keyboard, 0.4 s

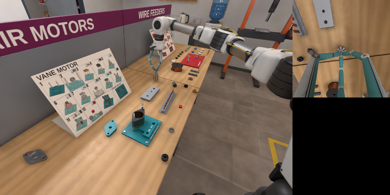R 89 433 907, 0 100 0, -41 0 91, 6, tips 0 -9 198, 9 5 199, -8 4 199. Base. Camera 1377, 2 61 79, 100 -4 0

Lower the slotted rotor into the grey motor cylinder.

> a9 r59 s38 q1 z4 thumb 0 4 -2 index -6 -3 -3 middle 6 -4 -4
